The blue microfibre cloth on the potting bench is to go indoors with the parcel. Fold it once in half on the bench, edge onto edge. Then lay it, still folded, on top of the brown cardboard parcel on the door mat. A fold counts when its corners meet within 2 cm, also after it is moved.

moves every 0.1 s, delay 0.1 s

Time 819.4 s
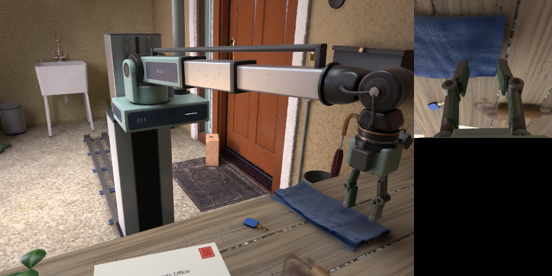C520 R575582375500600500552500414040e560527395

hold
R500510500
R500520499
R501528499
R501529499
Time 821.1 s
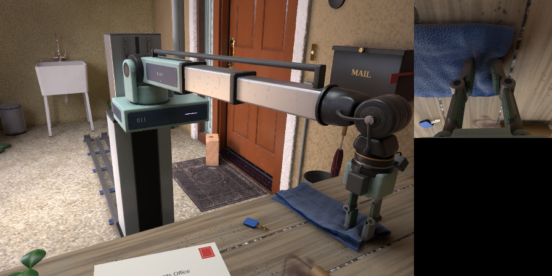C520 R575594375500600500551500414025e561537395

hold
R500503499500500500491
hold
hold
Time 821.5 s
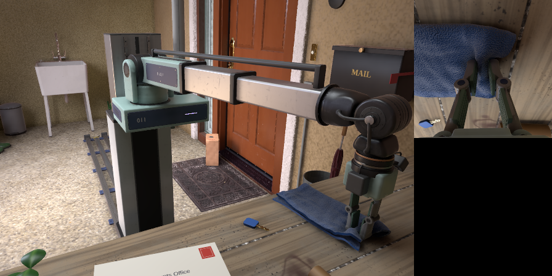C520 R575594375500600500551500414016e561537395

hold
R500503500500500500493
hold
hold
hold
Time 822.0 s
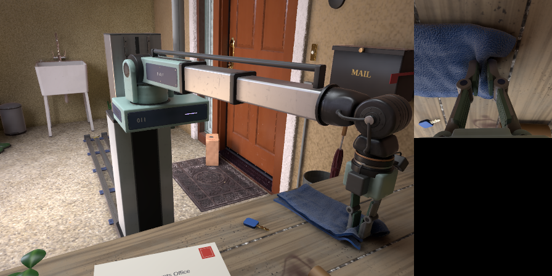C520 R575594375500600500552500414011e561537395

R500503500500500500495
R500503500500500500495
R501504499
R501504499
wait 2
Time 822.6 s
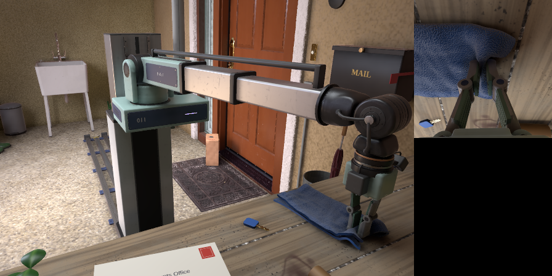C520 R575594375500600500552500414009e561537395

R501495499
R500485500
R499472502
R496460506
R495450509
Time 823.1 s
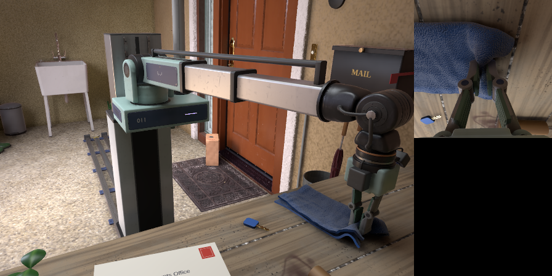C520 R575590375500600500552500414008e560534395

R494445511
R493442514
R491441516
R489440519
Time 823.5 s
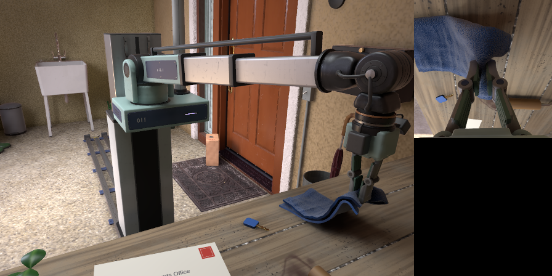C520 R573573378500600500552500414008e559519398

R488440521
R486442524
R485447526
R485459525500496500500
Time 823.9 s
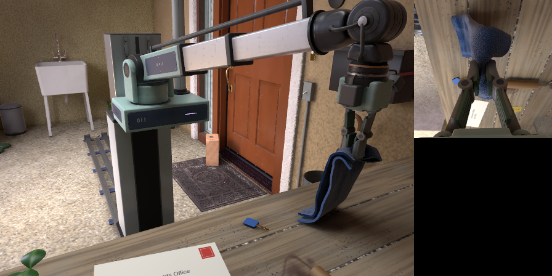C520 R569553385500600500552500414008e555501404

R485471523500492500500
R486482521500485500500
R487488520500480500500
R486492520500477500500
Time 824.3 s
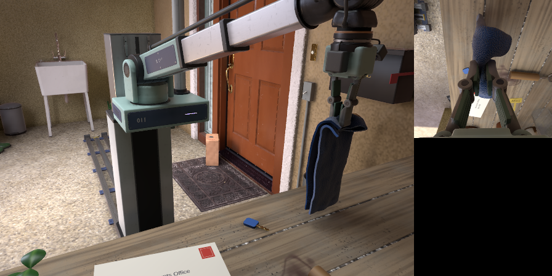C520 R564542392500600500558500418008e550492412

R486495521500475500500
R485498522501475501500
R484499523501474501500
R484500524500474500500
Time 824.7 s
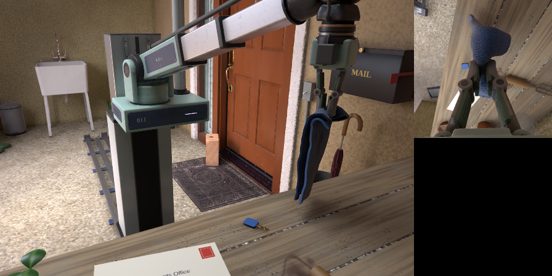C520 R559540399500600500577500436008e545490418

R484500524500474500500
R484500524500475500500
R484500523500475500500
R484500523500475500500
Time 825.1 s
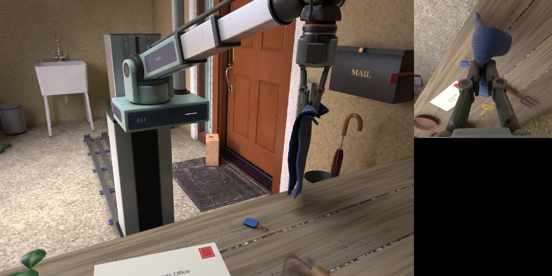C520 R554540407500600500592500461008e540490426

R483500524500474500500
R484500524500474500500
R484500524500474500500
R484500524500475500500
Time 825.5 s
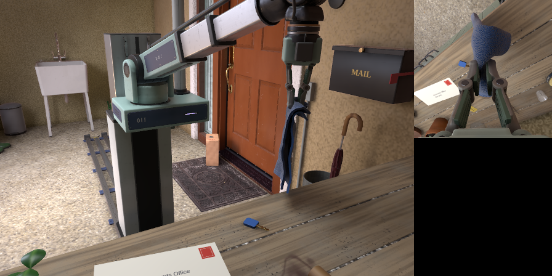C520 R549540414500600500599500489008e534490433

R484500524501475500500
R484500524501475500500
R484500523500475500500
R484500522500476500500
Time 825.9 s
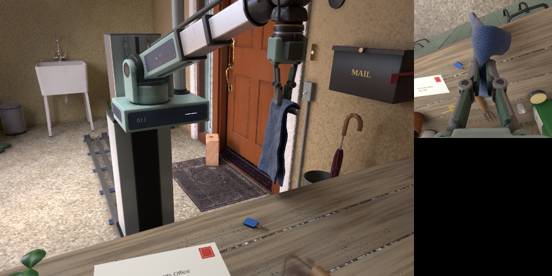C520 R543540422500600500599500517008e529491441

R485500520500478500500
R490500514500484500500
hold
hold
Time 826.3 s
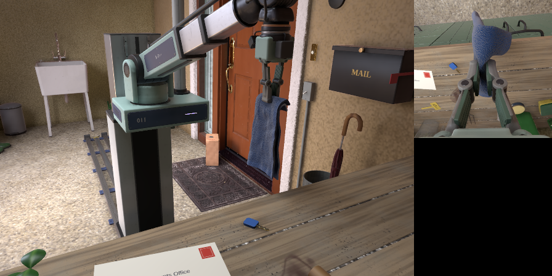C520 R538540429500600500591500540008e524491447

hold
R500500500
hold
hold
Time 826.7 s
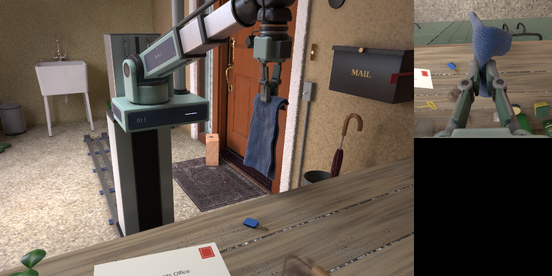C520 R538540429500600500590500543008e524491448

hold
hold
hold
hold
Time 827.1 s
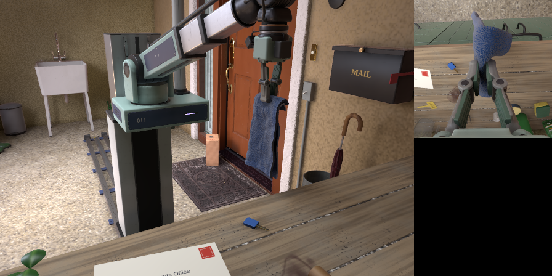C520 R538540429500600500590500543008e524491448

hold
B498500501
B495500503
B491500505
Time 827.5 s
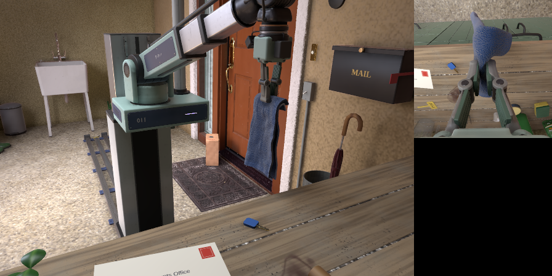C520 R538540429500600500590500543008e524491448

B487500508
B484500510
B480501512
B477501513
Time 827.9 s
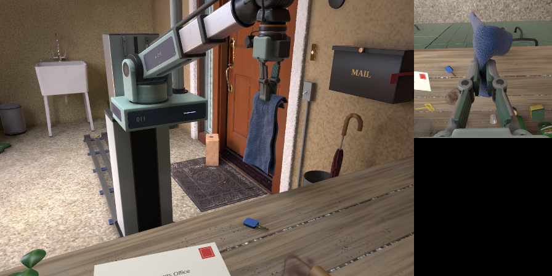C520 R538540436500600500589500545008e524491454

B473501516
B469501518
B465502520
B462503521
